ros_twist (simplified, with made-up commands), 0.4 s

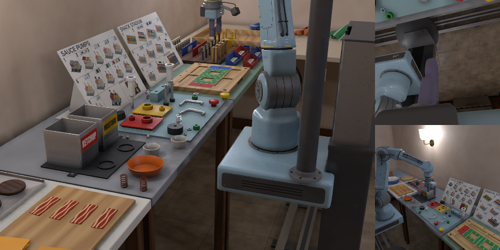R 358 -292 310, 0 0 -100, 0 -100 0, 72. Base. Camera -178 1432 688, 32 -87 -38, -94 -34 -1

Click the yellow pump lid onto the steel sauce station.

twist: {linear: {x: 0.156, y: 0.059, z: -0.139}, angular: {x: 0.00, y: 0.00, z: 0.00}}
gripper: {position: 0.056}
cmd_vel: {linear: {x: 0.000, y: 0.000}, angular: {z: 0.000}}
